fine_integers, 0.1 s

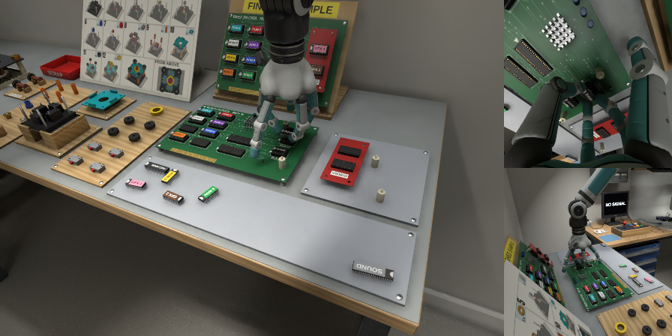R 676 126 36, 0 0 -100, 35 -94 0, 24, tips 0 -19 146, 89 -29 145, 12 16 146, -12 16 146, -90 -29 145. Camera 269 -257 406, 48 60 -64, 74 -67 -7
67593,12566,3603,30867,5651,-44,2382,0,-1948,14598,8947,-2899,14521,1230,1614,14608,-1205,1590,14641,-8952,-2892,14514

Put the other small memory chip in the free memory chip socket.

67605,12492,3524,30853,5718,-42,912,0,-1164,14226,8907,-2898,14538,734,1110,14251,-735,1046,14349,-8915,-2868,14533
